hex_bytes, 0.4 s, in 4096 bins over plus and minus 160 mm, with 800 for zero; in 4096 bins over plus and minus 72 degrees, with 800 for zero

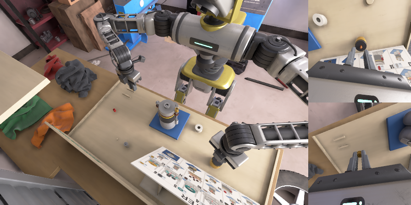R -172 598 489, -1 100 0, 79 1 -61, 12. L 182 629 149, 0 100 0, 54 0 -84, 25. Base. Camera 1586, -9 83 54, 99 11 0

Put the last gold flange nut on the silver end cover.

779BF05FC7F9807657FFF800800800800800800C5A800800800
